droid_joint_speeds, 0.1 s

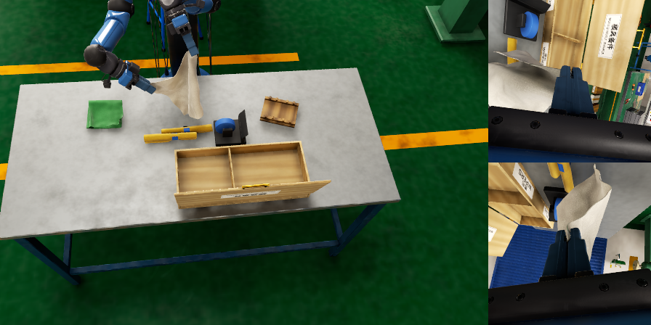R joints 15 12 97 52 -102 -98, 533 -163 1077, 20 74 -64, -96 1 -29, 6. L joints -44 23 115 -47 -111 -70, 522 1 1239, 64 33 -69, 74 -4 67, 2. Torso joints 836. Base. Camera 1534 -88 2312, -46 15 -88, 18 98 8

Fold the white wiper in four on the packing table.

[-0.03, -0.05, 0.38, -0.33, -0.07, 0.07, 1.00, 0.12, -0.11, 0.12, 0.26, 0.05, 0.01, 1.00, 0.000, 0.000, 0.000, 0.00]
